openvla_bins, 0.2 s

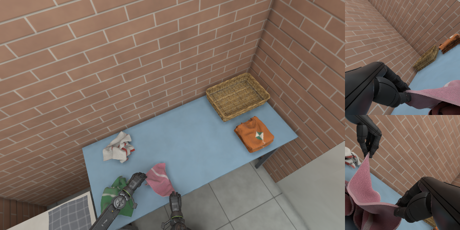R 1 460 1138, -2 -11 99, -13 -98 -11, 0, tips 13 32 105, 17 41 105, 5 42 107, -10 39 102, -23 40 92. L -163 369 1175, 42 -7 90, -39 89 25, 0, tips 13 -32 105, 19 -42 105, 5 -41 107, -10 -38 102, -23 -40 92. Base. Camera 1328, -7 -52 -85

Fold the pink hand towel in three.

135 109 114 130 123 122 0 128 128 128 128 128 128 128 128 128 128 128 128 128 128 128 130 116 113 129 125 121 0 128 128 128 128 128 128 128 128 128 128 128 128 128 128 128 128 128 128
